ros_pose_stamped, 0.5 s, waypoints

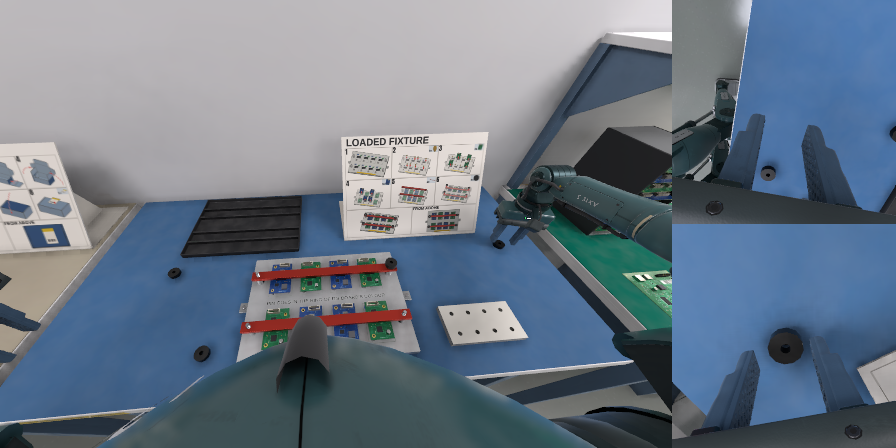R 486 -542 37, 0 -1 -100, 33 94 -2, 42. L 262 447 188, 0 0 -100, 100 -2 0, 32. Base. Camera 110 -8 538, 70 -7 -72, -10 -99 0
right_pose: {position: {x: 0.4863, y: -0.5416, z: 0.0367}, orientation: {x: -0.169, y: -0.986, z: 0.007, w: 0.001}}
right_gripper: {position: 0.0420}
left_pose: {position: {x: 0.2622, y: 0.4471, z: 0.1881}, orientation: {x: -0.713, y: -0.701, z: 0.001, w: 0.002}}
left_gripper: {position: 0.0316}
base: {forward: 0.0000, left: 0.0000, turn_left: 0.000}

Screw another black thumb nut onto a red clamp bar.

right_pose: {position: {x: 0.4867, y: -0.5401, z: 0.0149}, orientation: {x: -0.192, y: -0.981, z: 0.007, w: 0.002}}
right_gripper: {position: 0.0021}
left_pose: {position: {x: 0.2621, y: 0.4468, z: 0.1883}, orientation: {x: -0.717, y: -0.697, z: 0.003, w: 0.001}}
base: {forward: -0.0002, left: 0.0003, turn_left: 0.000}
